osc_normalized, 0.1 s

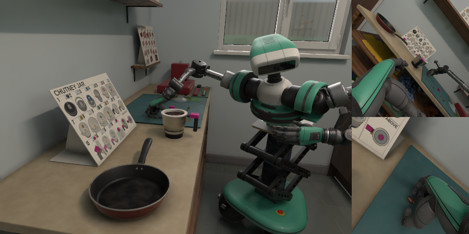R 636 -365 805, 0 0 -100, 67 -75 0, 21, tips 17 22 106, 17 72 108, 7 44 74, -10 40 66, -22 39 59. L 378 228 904, -5 -100 -4, -100 5 2, 96, tips 15 22 118, 21 -115 119, 4 -116 120, -13 -116 117, -28 -112 96. Base. Camera 1300 718 1244, -56 -76 -32, -81 59 3

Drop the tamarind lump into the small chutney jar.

[0.000, 0.000, 0.000, 0.000, 0.000, 0.000, 0.55, 0.000, 0.000, 0.000, 0.000, 0.000, 0.000, 0.000, 0.000, 0.000, 0.000, 0.000, 0.000, 0.000, 0.000, 0.000, 0.000, 0.000, 0.000, 0.000, 0.000, 0.000, -1.00, 0.000, 0.000, 0.000, 0.000, 0.000, 0.000, 0.000, 0.000, 0.000, 0.000, 0.000, 0.000, 0.000, 0.000, 0.000, 0.000, 0.000, 0.000]
